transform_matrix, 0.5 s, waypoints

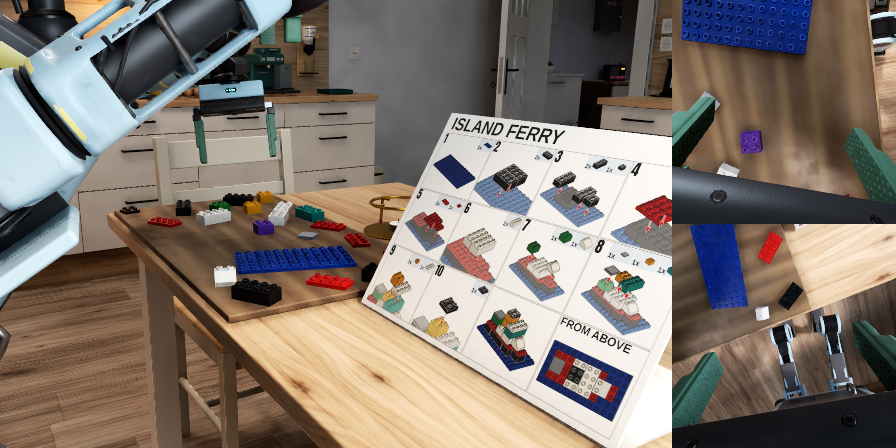R 431 32 371, 0 0 -100, 0 -100 0, 110. L 432 311 177, 2 -28 -96, -97 23 -8, 110. Base. Camera 190 -823 341, 34 91 -25, 94 -35 0
right matrix: 1.000 -0.001 -0.001 0.431 -0.001 -1.000 0.000 0.032 -0.001 0.000 -1.000 0.371; gripper: 0.110
left matrix: -0.246 -0.969 0.016 0.432 -0.930 0.232 -0.284 0.311 0.272 -0.085 -0.959 0.177; gripper: 0.110
base: 0.000 0.000 0.000

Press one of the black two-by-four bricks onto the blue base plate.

right matrix: 1.000 0.000 0.000 0.431 0.000 -1.000 0.000 0.032 0.000 0.000 -1.000 0.371
left matrix: -0.722 -0.691 -0.002 0.419 -0.691 0.722 -0.012 0.263 0.010 -0.008 -1.000 0.158
